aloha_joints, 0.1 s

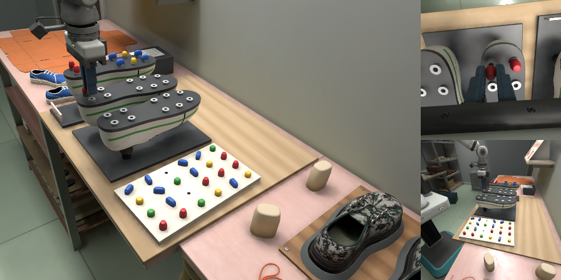R joints -43 25 100 0 56 27, 444 356 181, -1 -1 -100, -28 96 -1, 14. Torso joints 465. Camera 407 -384 558, 36 72 -59, 92 -39 9
[-0.748, 0.429, 1.746, 0.000, 0.979, 0.463, 0.12, 0.465]

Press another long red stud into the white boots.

[-0.748, 0.441, 1.758, 0.000, 0.953, 0.463, 0.00, 0.465]
